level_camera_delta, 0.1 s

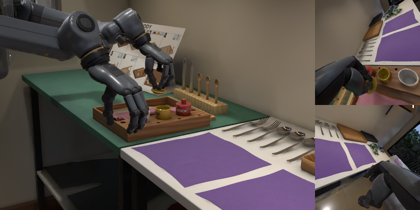R -69 308 894, 0 100 -1, 88 -1 -48, 55, tips 16 11 124, 27 82 125, 6 83 125, -16 83 121. L 10 329 1325, 2 100 2, -97 2 26, 4, tips 17 -35 123, 24 -51 124, 6 -58 125, -14 -42 56. Base. Camera 1264, 0 29 96, 100 -2 0

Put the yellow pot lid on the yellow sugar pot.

R500500500500500500501t500500500i500500500m500500500r500500500 L508512461500505495496t501486495i500503499m500512494r500501500 B500500500
